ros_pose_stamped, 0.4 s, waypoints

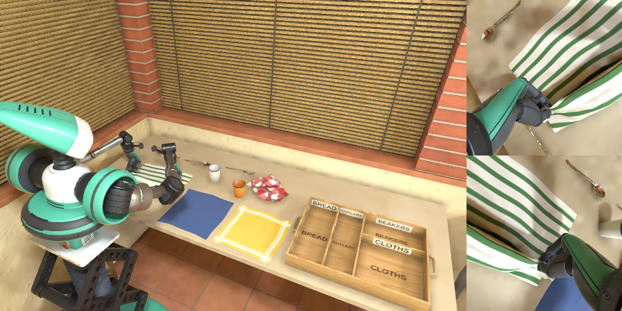R 528 -30 855, -58 2 -82, 82 -2 -58, 0, tips 14 38 126, 21 51 126, 3 49 126, -12 47 122, -28 49 109. L 525 220 855, -58 0 -81, -81 1 58, 0, tips 15 -36 124, 22 -49 125, 4 -49 125, -13 -47 122, -28 -49 109. Base. Camera -556 -961 1915, 76 37 -54, 44 -90 -1
right_pose: {position: {x: 0.5285, y: -0.0296, z: 0.8550}, orientation: {x: -0.682, y: -0.666, z: 0.210, w: 0.219}}
right_gripper: {position: 0.0000}
right_thumb: {thumb_x: 0.0145, thumb_y: 0.0382, thumb_z: 0.1256}
right_index: {index_x: 0.0209, index_y: 0.0508, index_z: 0.1258}
right_middle: {middle_x: 0.0035, middle_y: 0.0489, middle_z: 0.1257}
right_ring: {ring_x: -0.0124, ring_y: 0.0469, ring_z: 0.1215}
right_little: {little_x: -0.0276, little_y: 0.0491, little_z: 0.1091}
left_pose: {position: {x: 0.5251, y: 0.2201, z: 0.8545}, orientation: {x: 0.668, y: -0.678, z: -0.216, w: 0.217}}
left_gripper: {position: 0.0000}
left_thumb: {thumb_x: 0.0148, thumb_y: -0.0357, thumb_z: 0.1243}
left_index: {index_x: 0.0217, index_y: -0.0490, index_z: 0.1252}
left_middle: {middle_x: 0.0042, middle_y: -0.0490, middle_z: 0.1252}
left_ring: {ring_x: -0.0128, ring_y: -0.0471, ring_z: 0.1215}
left_little: {little_x: -0.0278, little_y: -0.0486, little_z: 0.1093}
base: {forward: 0.0000, left: 0.0000, turn_left: 0.000}

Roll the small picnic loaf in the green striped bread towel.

right_pose: {position: {x: 0.5388, y: -0.0296, z: 0.8417}, orientation: {x: -0.678, y: -0.660, z: 0.225, w: 0.232}}
right_thumb: {thumb_x: 0.0154, thumb_y: 0.0501, thumb_z: 0.1221}
right_index: {index_x: 0.0202, index_y: 0.0449, index_z: 0.1238}
right_middle: {middle_x: 0.0040, middle_y: 0.0462, middle_z: 0.1241}
right_ring: {ring_x: -0.0124, ring_y: 0.0468, ring_z: 0.1215}
right_little: {little_x: -0.0275, little_y: 0.0499, little_z: 0.1091}
left_pose: {position: {x: 0.5352, y: 0.2208, z: 0.8416}, orientation: {x: 0.663, y: -0.673, z: -0.230, w: 0.232}}
left_gripper: {position: 0.0005}
left_thumb: {thumb_x: 0.0158, thumb_y: -0.0443, thumb_z: 0.1218}
left_index: {index_x: 0.0208, index_y: -0.0434, index_z: 0.1230}
left_middle: {middle_x: 0.0038, middle_y: -0.0480, middle_z: 0.1247}
left_ring: {ring_x: -0.0128, ring_y: -0.0470, ring_z: 0.1215}
base: {forward: 0.0000, left: 0.0001, turn_left: 0.000}
